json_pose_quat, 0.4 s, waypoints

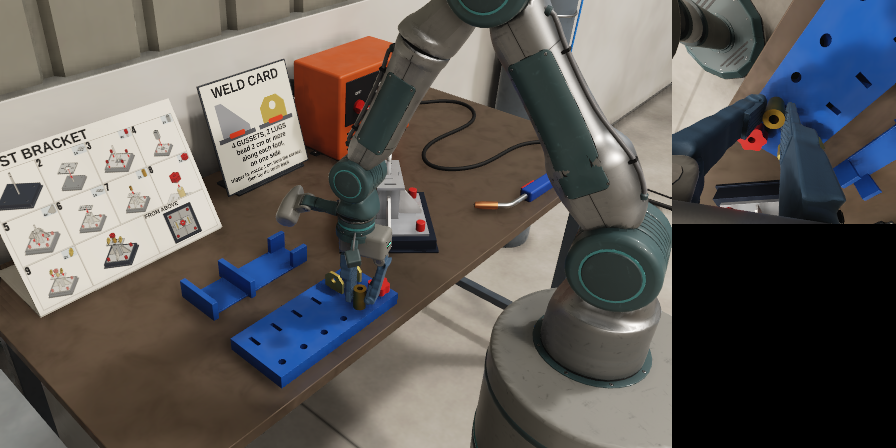R 381 212 873, 0 0 -100, 78 62 0, 23. Base. Camera -409 708 1640, 72 -42 -55, -49 -87 1
{"arm": {"position": [0.381, 0.212, 0.873], "rotation": [0.001, 0.436, 0.900, -0.001], "gripper": 0.023}, "base": [0.000, 0.000, 0.000]}

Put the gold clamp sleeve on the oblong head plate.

{"arm": {"position": [0.462, 0.138, 0.962], "gripper": 0.000}}
